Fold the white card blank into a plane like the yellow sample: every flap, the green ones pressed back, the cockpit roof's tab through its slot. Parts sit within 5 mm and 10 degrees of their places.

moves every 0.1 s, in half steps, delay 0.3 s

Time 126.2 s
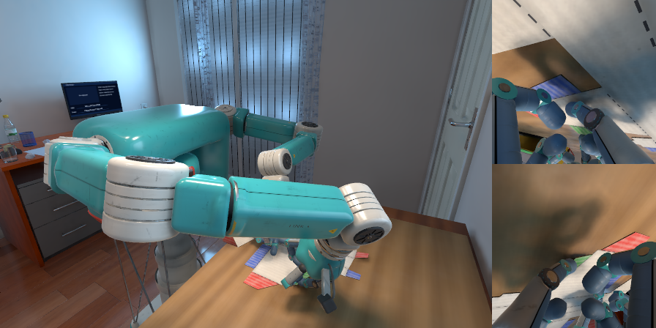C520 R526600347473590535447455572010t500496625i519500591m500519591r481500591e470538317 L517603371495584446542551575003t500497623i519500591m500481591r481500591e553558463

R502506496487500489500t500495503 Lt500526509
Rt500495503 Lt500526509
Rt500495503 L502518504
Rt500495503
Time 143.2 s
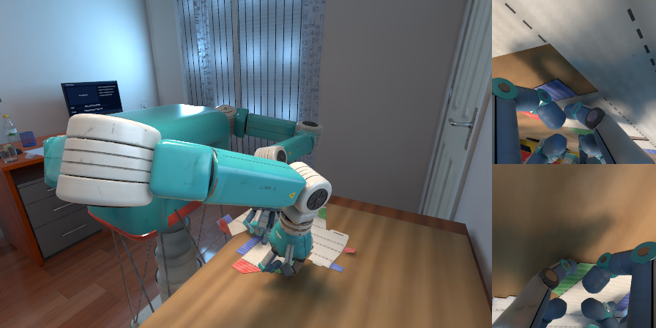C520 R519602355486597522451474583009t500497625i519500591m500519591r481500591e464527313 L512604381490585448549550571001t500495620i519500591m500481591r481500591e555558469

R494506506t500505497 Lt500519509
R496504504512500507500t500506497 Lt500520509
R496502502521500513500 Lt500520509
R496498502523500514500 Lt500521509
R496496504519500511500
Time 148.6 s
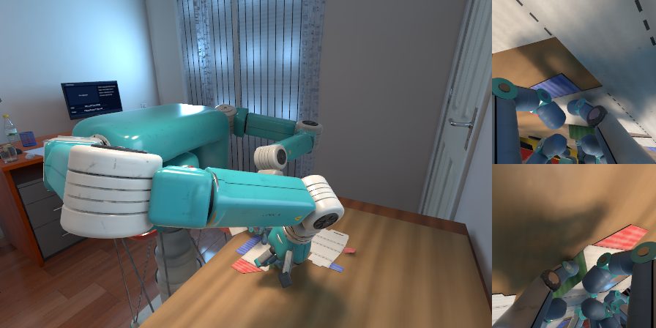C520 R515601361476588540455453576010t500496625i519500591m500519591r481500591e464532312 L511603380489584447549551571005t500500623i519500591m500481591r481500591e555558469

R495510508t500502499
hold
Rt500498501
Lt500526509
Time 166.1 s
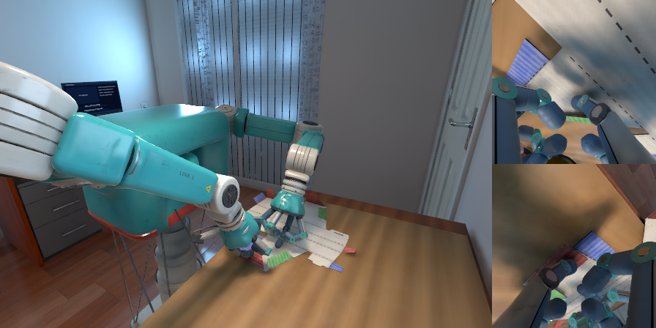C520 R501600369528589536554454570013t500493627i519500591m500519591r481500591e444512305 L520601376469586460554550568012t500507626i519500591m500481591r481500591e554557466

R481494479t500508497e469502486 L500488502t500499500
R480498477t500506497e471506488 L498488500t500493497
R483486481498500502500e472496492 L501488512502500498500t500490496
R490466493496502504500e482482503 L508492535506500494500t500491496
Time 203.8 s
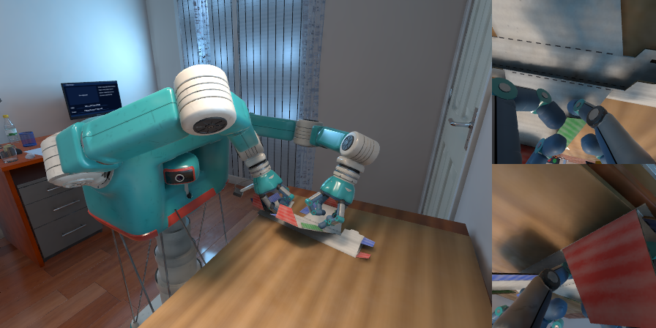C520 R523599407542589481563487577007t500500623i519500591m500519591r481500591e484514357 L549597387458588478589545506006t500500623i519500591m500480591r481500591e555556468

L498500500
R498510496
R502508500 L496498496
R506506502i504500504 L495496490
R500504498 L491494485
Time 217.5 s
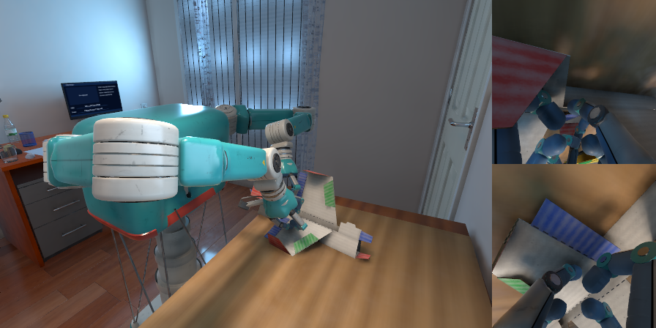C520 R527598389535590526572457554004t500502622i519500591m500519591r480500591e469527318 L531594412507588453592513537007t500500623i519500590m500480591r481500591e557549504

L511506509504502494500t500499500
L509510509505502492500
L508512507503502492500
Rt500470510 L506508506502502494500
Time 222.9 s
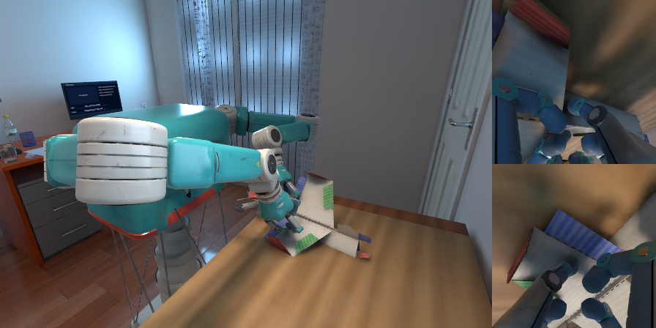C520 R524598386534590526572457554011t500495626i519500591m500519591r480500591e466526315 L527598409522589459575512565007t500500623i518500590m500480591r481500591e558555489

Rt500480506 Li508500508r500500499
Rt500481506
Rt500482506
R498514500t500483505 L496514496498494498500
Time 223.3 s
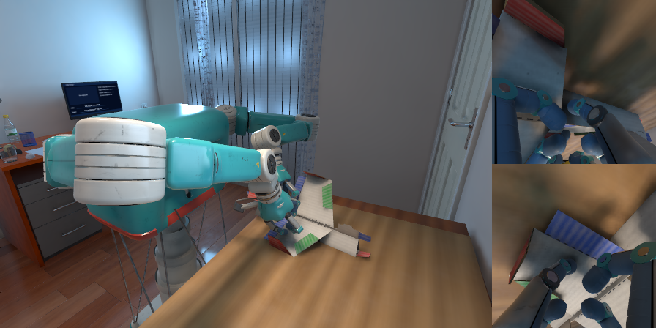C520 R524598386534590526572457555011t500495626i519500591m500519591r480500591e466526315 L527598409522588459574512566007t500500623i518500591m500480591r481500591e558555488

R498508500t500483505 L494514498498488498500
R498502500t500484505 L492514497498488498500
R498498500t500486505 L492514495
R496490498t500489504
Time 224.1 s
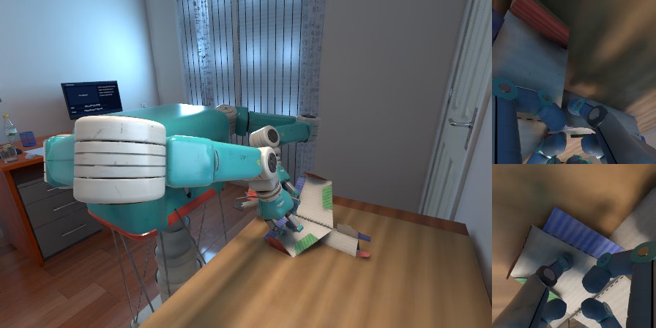C520 R523596385533591525573458555021t500486629i519500591m500519591r480500591e465525315 L527598409524589460571512569007t500500623i518500591m500480591r481500591e558555486

R520478493497478492500t500513495 L496512498
R520484495497468490500t500512495 L494512496
R520486495495464488500e498508496
R518488495495466488500e500506498 L496512498i509500507e500504494
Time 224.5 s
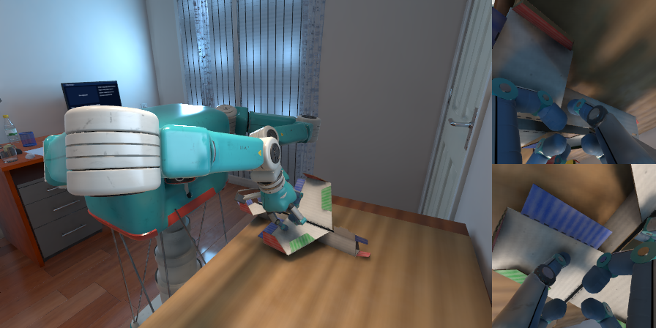C520 R526591384534591526569458558015t500491627i519500591m500519591r480500591e465523314 L526598408524589460571513570007t500500623i518500591m500480591r481500591e558555485

R518492497497470490500e502506500 Lr500500499
R516496499497472492500e502510498
R514496499497474490500e504518498
R514496499497474490500e502520496
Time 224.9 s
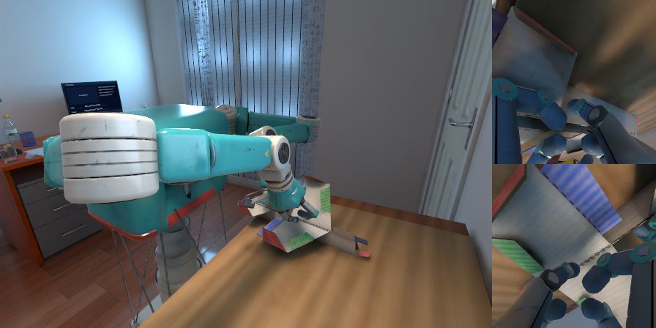C520 R530588383534589532549455575007t500500624i519500591m500519591r480500591e464525314 L525598407524589460570513570007t500500623i518500591m500480591r481500591e558554484

R514496497497472490500e502514498
R512496499497478492500e504512500
Li509500506
hold
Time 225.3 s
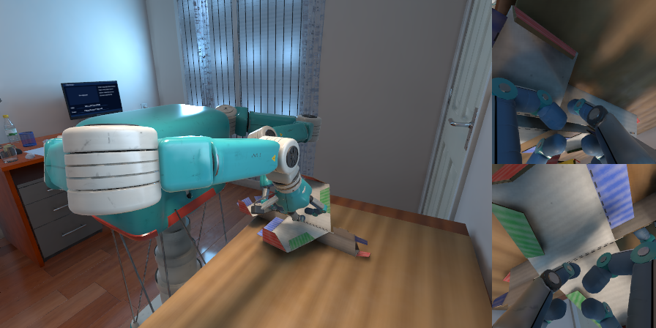C520 R534588383533587536529454584006t500500624i519500591m500519591r480500591e465528313 L525598407524589460570513570007t500500623i518500591m500480591r481500591e558554484

hold
Lr500500501
hold
R498498502
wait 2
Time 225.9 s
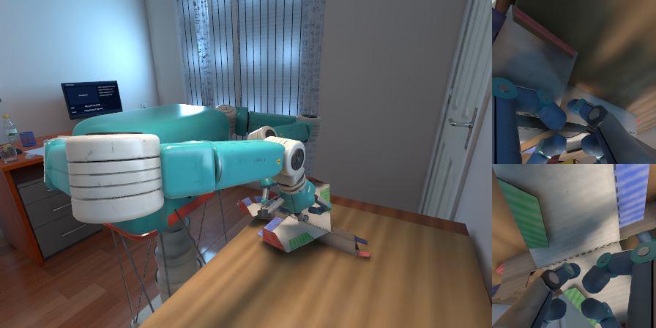C520 R535587383533587538522454586006t500500624i519500591m500519591r480500591e465529313 L525598407524589460570513570007t500500623i518500591m500480591r481500591e558554484

hold
R504500500498488496500 L494514500
R508502501497476492500 L490514495498498498500r499500500
R510504501497472492500 L490512495
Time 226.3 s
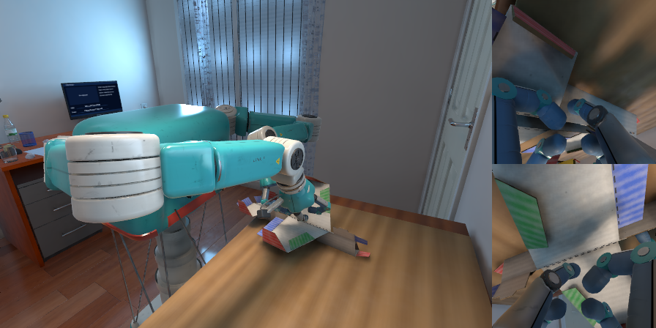C520 R535587383533587538522454586006t500500624i519500591m500519591r480500591e465529313 L525598407524589460570513570007t500500623i518500591m500480591r481500591e558554484

R510504501497474492500 L492510497
R510504501495474490500 L494508500i508500506
R508504503497474492500 L494508498
R506508504498484496500 L492506497
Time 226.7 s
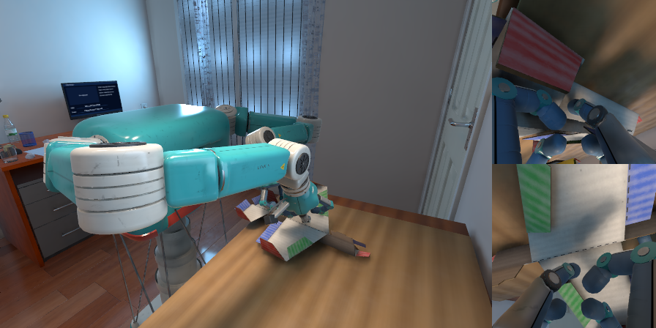C520 R537588383530586542503455589006t500500624i519500591m500519591r480500591e466533313 L524598405524588460570513570007t500500623i518500591m500480591r480500591e558555481

R506510506 L492506497
R504510506 Lr501500500
R504510506 Li506500504
R505510508
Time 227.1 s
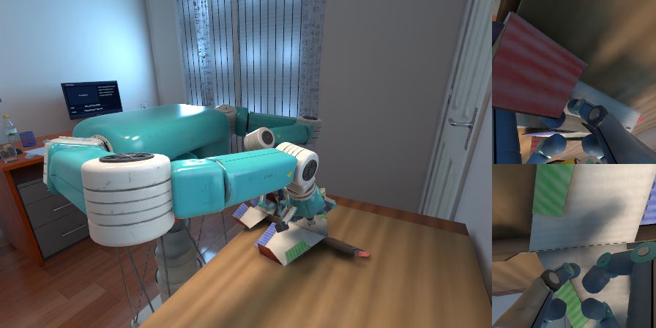C520 R539590384529585544490457590006t500500624i519500591m500519591r480500591e468536314 L523598404524588460570513571007t500500623i520500592m500480591r480500591e557555479

R509508513 Li505500503
R509508513
R509510513 Li504500503
R507512511e509500511 Li504500503
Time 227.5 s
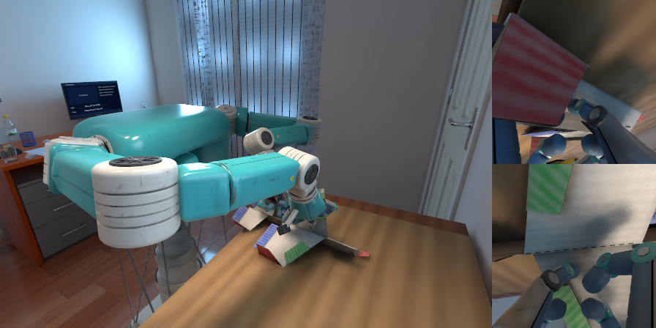C520 R540593385529585544491457590006t500500623i519500591m500519591r480500591e469538316 L523598404525588460570513571007t500500623i520500593m500480591r481500591e557555479

R505512508e507502509 Li504500502
R505512510 Li503500502
R505516510
R504510506
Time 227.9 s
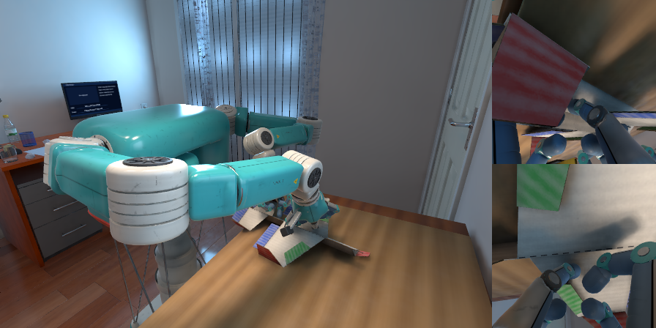C520 R542596387529585544491457590006t500500623i519500591m500519591r480500591e471538318 L523598404525588460570513571007t500500623i520500592m500480591r481500591e557555479

hold
Rt500496502 Li502500502
Rt500495503
Rt500494503
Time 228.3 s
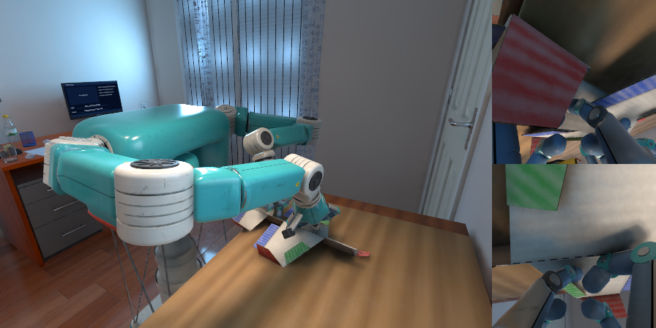C520 R543597388529585544491457590003t500503621i519500591m500519591r480500591e472540319 L523598404525588460570513571007t500500623i520500591m500480591r481500591e557555479

hold
Rt500493504
Li502500502
Rt500493504
Rt500492505
Rt500491505
Li502500502
Rt500490505
Li501500502
Rt500489505
hold
Rt500489506
R500506500498500500500
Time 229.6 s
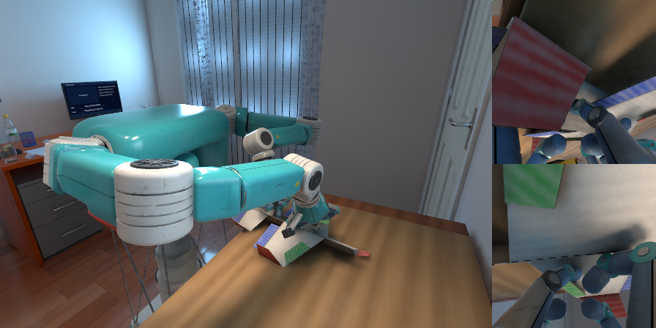C520 R543597389529585544490457590004t500502622i519500591m500519591r480500591e472540319 L523598404525588460570513571007t500500623i519500591m500480591r481500591e557556479

Rt500489506
Rt500488506
hold
hold
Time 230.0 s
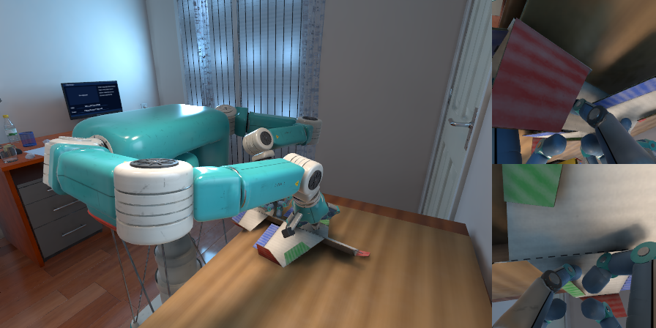C520 R543597389529585544490457590005t500502622i519500591m500519591r480500591e472540319 L523598404525588460570513571007t500500623i519500591m500480591r481500591e557556479

Rt500487506
hold
hold
Rt500487506 Li502500502
Rt500486506
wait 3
Rt500486506
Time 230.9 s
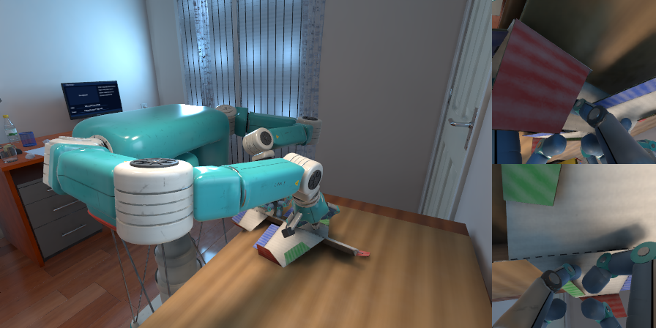C520 R543597389529585544490457590005t500501623i519500591m500519591r480500591e472540319 L523598404525588460570513571007t500500623i519500591m500480591r481500591e557556479

hold
Rt500486507
hold
hold
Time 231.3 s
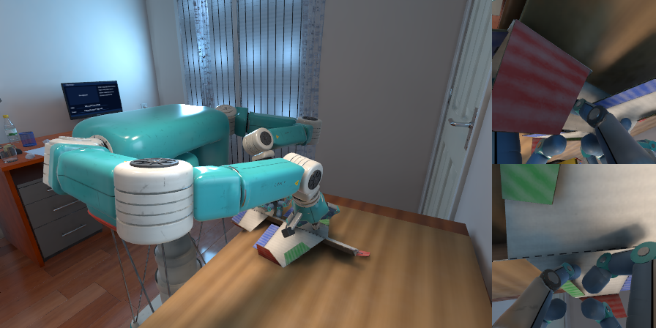C520 R543597389529585544490457590006t500500622i519500591m500519591r480500591e472540319 L523598404525588460570513571007t500500623i519500591m500480591r481500591e557556479

hold
Rt500485506 Li503500502
Rt500484506
hold
L502502502
R500502500500498500500 L504500504
R502496502 L505500508500498498500
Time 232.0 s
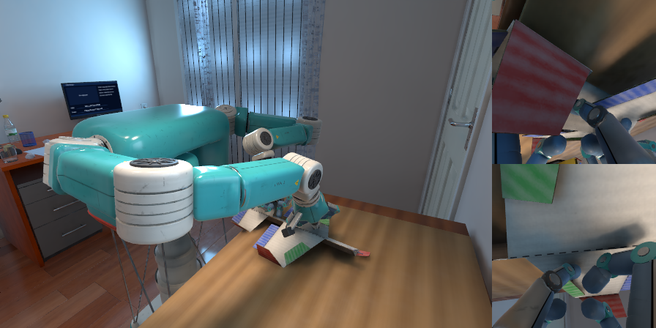C520 R543597389529585544490457590006t500500623i519500591m500519591r480500591e472539319 L523598404525588460570513571007t500500623i519500591m500480591r481500591e557556479

R506494504498498500500 L507500511
R509492509t500488505 L509498513i502500502
R509490511 L511498515500500500500
R509490511 L511500515
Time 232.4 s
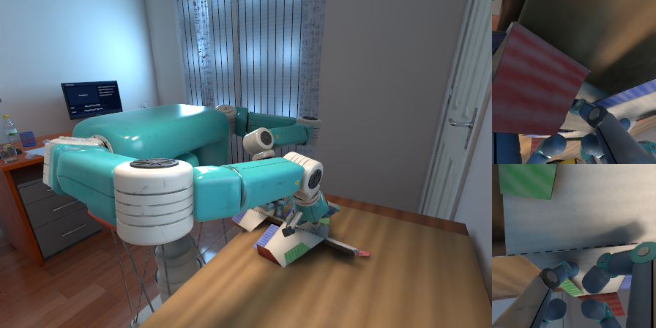C520 R543596390529585545489456589010t500496625i519500591m500519591r480500591e473539320 L523598405525588460569513571007t500500623i519500591m500480591r481500591e557555480

R511492511t500495502 L509500513
R511494513t500498501 L509500511
R511494515t500500501 L507500511
R509494513t500501500 L507498511i501500502
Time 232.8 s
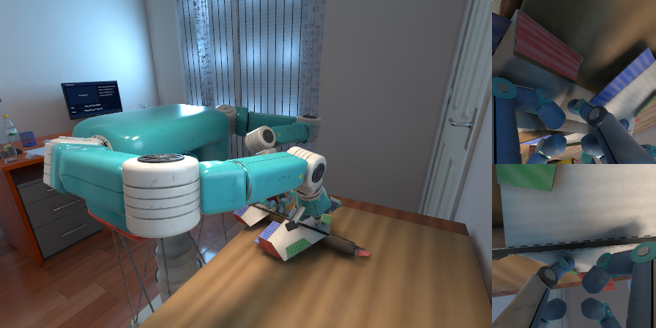C520 R545594392529585544489457590016t500490628i519500591m500519591r480500591e475539322 L525597407525588460569513571007t500500623i519500591m500480591r481500591e558554484

R507494513t500501500 L507496511
R507494511t500502499 L507494511i500500501
R502492504t500503499 L505490508
R496490500t500507496 L506486506500500500500i499500498
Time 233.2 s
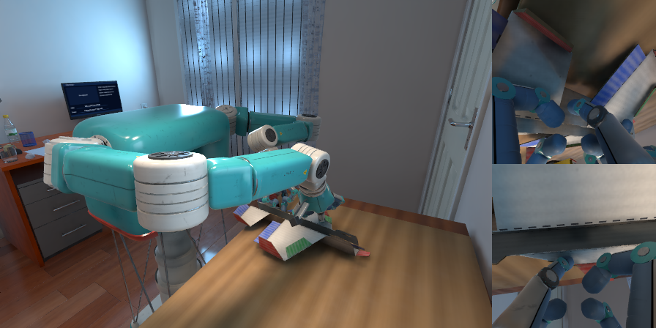C520 R547593394529585544489457590015t500491628i519500591m500519591r480500591e477539325 L527597409525588460569513571007t500500623i521500593m500480591r481500591e558554487

R492486493t500507496 L506480506506500506500
R492482493 L507474509511500513500
Rt500503499 L504480504509500511500
R498494500
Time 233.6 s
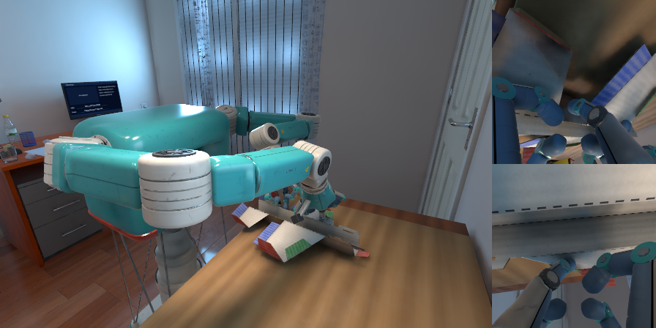C520 R548592395529585544489457590010t500496625i519500591m500519591r480500591e477538325 L528595411525588460569513571007t500500623i520500592m500480591r481500591e558552489

hold
hold
hold
L498498502
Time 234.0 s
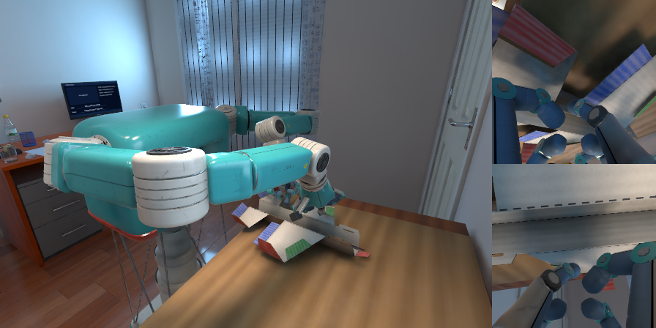C520 R547590394529585544489457590006t500500624i519500591m500519591r480500591e476537324 L529593412519592465568513572007t500500623i520500591m500480591r481500591e558550490

L496498504
hold
L498496502
hold
hold
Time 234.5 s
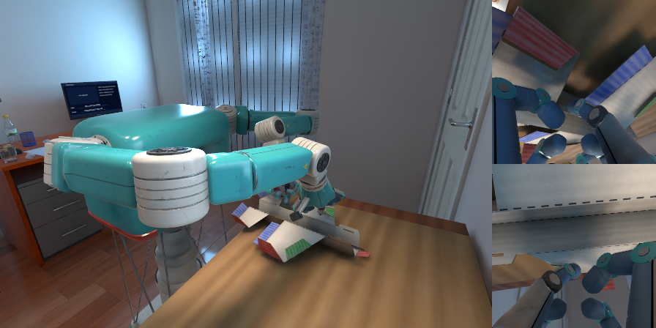C520 R547590394529585544489457590006t500500623i519500591m500519591r480500591e476537324 L529593412519592465568513572007t500500623i520500591m500480591r481500591e558550490

R479498485490506501500e491474491 L500476498504498496500
R458500469480512501500 L504454494508496495500
R441500456474516500500 L515442483509496493500
R433504449474516502500 L530446470509496493500
R427506447474516502500e462448473 L545462455511496493500
R421508447474516500500 L554480442510496495500
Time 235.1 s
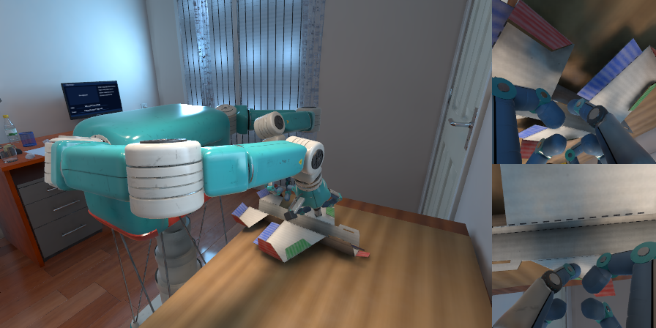C520 R542591389531589534494466594006t500500623i519500591m500519591r480500591e472530321 L530587411522592469567509574007t500500623i520500591m500480591r481500591e558543486

R421508453474514500500 L553490429509494493500
R424512463474514502500 L544494419509494493500
R437516486474516502500 L528498410509496493500
R449518509476514502500 L518498405509496493500
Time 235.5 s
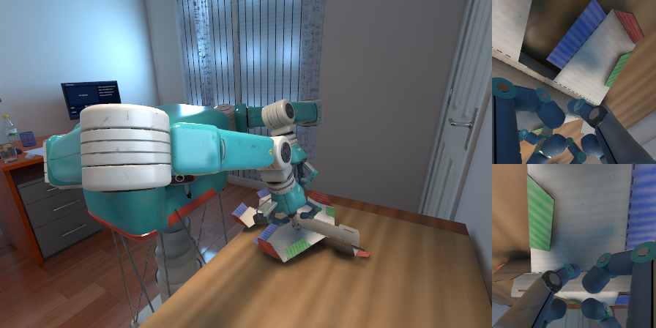C520 R526593377533593512506485599006t500500623i519500591m500519591r480500591e464520316 L540580400527593477565500576007t500500623i520500591m500480591r481500591e557539475

R471510514486508501500 L510498406509496493500
L504502410509496493500
R498498500 L502512416509494493500
L501522430509494493500
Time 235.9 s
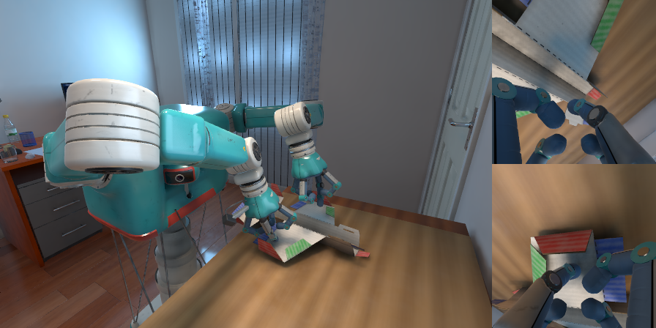C520 R513597375533594492516503599006t500500623i519500591m500519591r480500591e466517319 L547580381533593484562492578007t500500623i520500591m500480591r481500591e550537455

L501532452507496492500
L500536470507496492500
L499522488
L498506498
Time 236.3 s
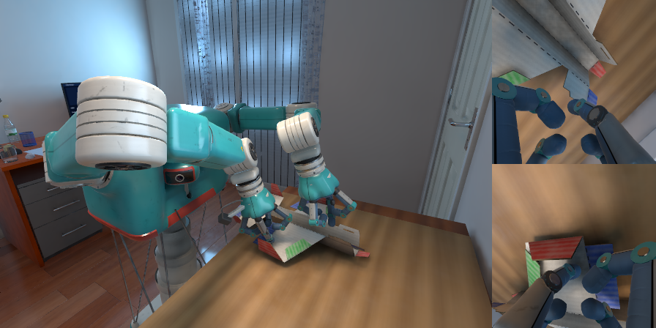C520 R513597374533594491516503599006t500500623i519500591m500519591r480500591e466517319 L548584364538592492558483579007t500500623i520500591m500480591r481500591e539538438

L500498502500500498500
hold
R498500500 L498496500500500500500
R498512502498502500500
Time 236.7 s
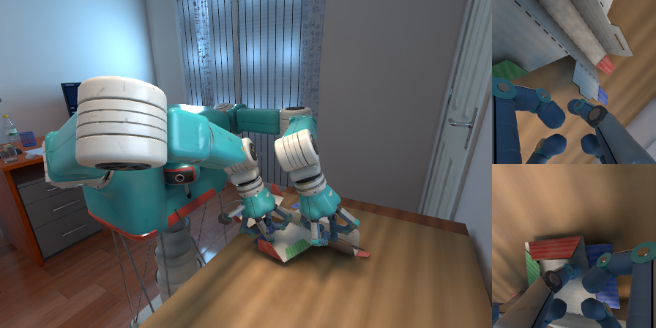C520 R513597374533594491516503599006t500500623i519500591m500519591r480500591e466517319 L548588362540591495557479580007t500500623i520500591m500480591r481500591e537540435

R498524502
R500524502
R500516502 L500498502
R500514504 L504502504
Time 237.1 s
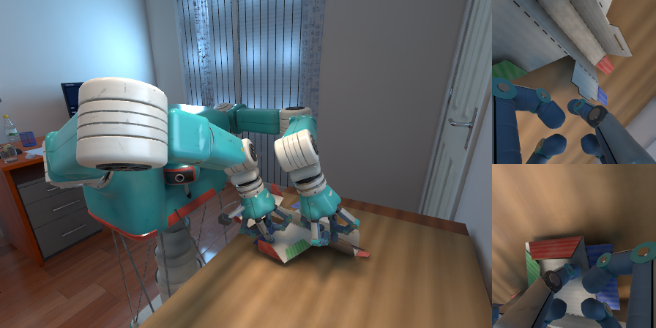C520 R513599375533594491517504598006t500500623i519500591m500519591r480500591e468519320 L548588362540591495557479580007t500500623i520500591m500480591r481500591e537540435

Rt500498501 L512504507
L513498509
Rt500497501 L513492513
L518490523
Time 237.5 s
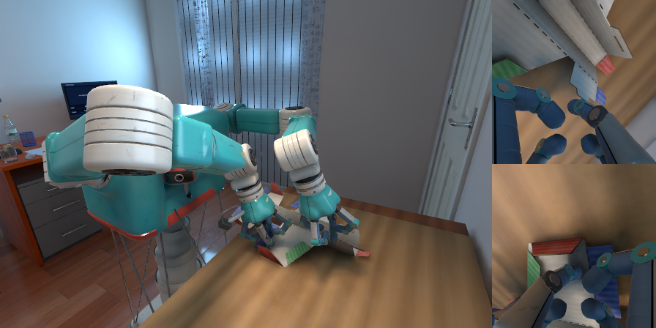C520 R513600374533594490517504598004t500502623i519500591m500519591r480500591e468519320 L548589362540591495557479580007t500500623i520500591m500480591r481500591e538540436

L526492532
L526500532
L522510528t500505503e518500523
L517510519500500502500
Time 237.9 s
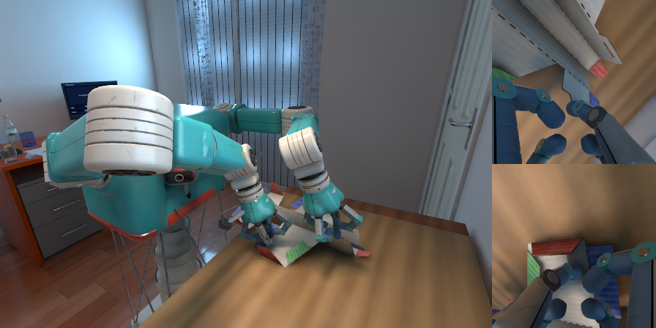C520 R513600374533594490517504598005t500501622i519500591m500519591r480500591e468519320 L552587366541591495557479580003t500496621i520500591m500480591r481500591e542540440

Rt500498502 L513508515498500502500t500503501
L511510513496502504500t500502501
L509512511
L507510509496502502500
